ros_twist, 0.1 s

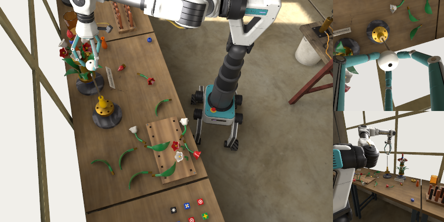R 444 -690 415, 24 -8 -97, 91 -33 25, 42, tips 0 -28 199, 24 13 199, -23 14 199. Base. Camera 1117 -301 1289, -49 -5 -87, -12 99 1

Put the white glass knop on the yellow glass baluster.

twist: {linear: {x: 0.025, y: 0.000, z: -0.010}, angular: {x: 0.03, y: -0.02, z: 0.14}}
gripper: {position: 0.027}
thumb: {thumb_x: 0.000, thumb_y: 0.000, thumb_z: 0.000}
index: {index_x: 0.000, index_y: 0.000, index_z: 0.000}
middle: {middle_x: 0.000, middle_y: 0.000, middle_z: 0.000}
cmd_vel: {linear: {x: 0.000, y: 0.000}, angular: {z: 0.00}}
